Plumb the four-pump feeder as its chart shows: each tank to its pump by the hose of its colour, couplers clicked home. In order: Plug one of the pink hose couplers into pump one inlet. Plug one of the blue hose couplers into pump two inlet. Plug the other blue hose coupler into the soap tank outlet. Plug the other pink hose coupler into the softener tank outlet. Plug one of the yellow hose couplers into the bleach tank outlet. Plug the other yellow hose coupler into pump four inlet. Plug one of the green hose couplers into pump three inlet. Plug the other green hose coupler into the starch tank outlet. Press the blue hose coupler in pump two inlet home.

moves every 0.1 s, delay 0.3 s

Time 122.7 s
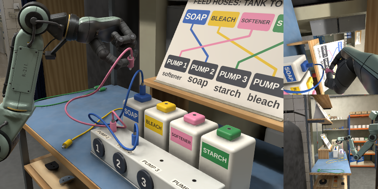C519 R498543441576559473553467578004t523536630i524565633m508554576r486551567e404593428

R543517472484502494500
R541519476486502495500
R534519481492501497500
R527517486497500499500
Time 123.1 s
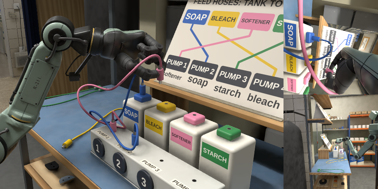C519 R517547425581541457552486584004t523536630i524565633m508554576r486551567e405593423

R517515491
R509513496
R503507500t502523487i506476482
R501502501t501518490i505479485m500501499r500501499
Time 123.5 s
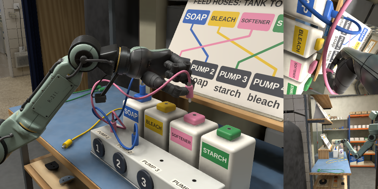C519 R531554416581532451553495585004t523536630i524565633m508554576r486551567e407591421

Rt501514493i504483489m500501498
Rt500512494i503485490
Rm500499500
R500502500500500502500r500500501
